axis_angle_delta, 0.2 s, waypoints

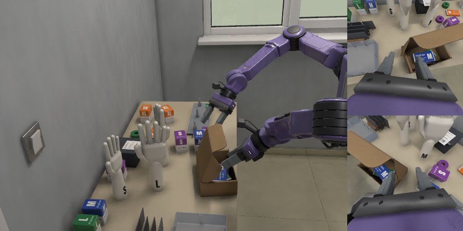R 596 -161 174, 50 56 -66, 80 -59 10, 56. L 515 95 178, 72 -16 -68, -29 -95 -9, 56. Base. Camera 507 1106 896, 16 -87 -47, -99 -15 -6

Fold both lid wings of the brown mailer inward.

right position: -0.2 -0.1 -0.2; rotation: -0.09 -0.88 -0.46 1.1
left position: 0.1 0.1 -0.2; rotation: 0.19 -0.74 -0.64 1.2
base: 0.0 0.0 0.0
